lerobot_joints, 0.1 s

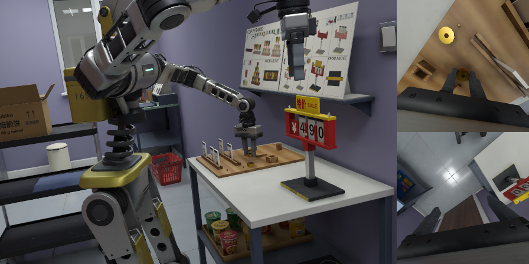R joints 121 35 -109 72 -66 98 -145, 516 -230 407, 0 0 -100, 0 100 0, 110. L joints 53 74 -82 95 77 -64 80, 378 418 43, 0 0 -100, -83 55 0, 29. Torso joints 469. Base. Camera 433 -1058 465, -17 96 -20, 98 15 -11
{"right_j1.pos": 121.3, "right_j2.pos": 34.8, "right_j3.pos": -109.0, "right_j4.pos": 72.1, "right_j5.pos": -65.9, "right_j6.pos": 97.6, "right_j7.pos": -145.3, "right_grip.pos": 100, "left_j1.pos": 53.4, "left_j2.pos": 73.6, "left_j3.pos": -82.2, "left_j4.pos": 94.8, "left_j5.pos": 76.7, "left_j6.pos": -63.7, "left_j7.pos": 80.0, "left_grip.pos": 26, "t1.pos": 468.9, "forward.pos": 0.0, "left.pos": 0.0, "turn_left.pos": 0.0}

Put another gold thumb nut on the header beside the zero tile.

{"right_j1.pos": 121.3, "right_j2.pos": 34.8, "right_j3.pos": -109.0, "right_j4.pos": 72.0, "right_j5.pos": -65.9, "right_j6.pos": 97.6, "right_j7.pos": -145.4, "right_grip.pos": 100, "left_j1.pos": 57.3, "left_j2.pos": 75.2, "left_j3.pos": -79.2, "left_j4.pos": 99.5, "left_j5.pos": 78.1, "left_j6.pos": -70.9, "left_j7.pos": 82.1, "left_grip.pos": 17, "t1.pos": 469.0, "forward.pos": 0.0, "left.pos": 0.0, "turn_left.pos": 0.0}
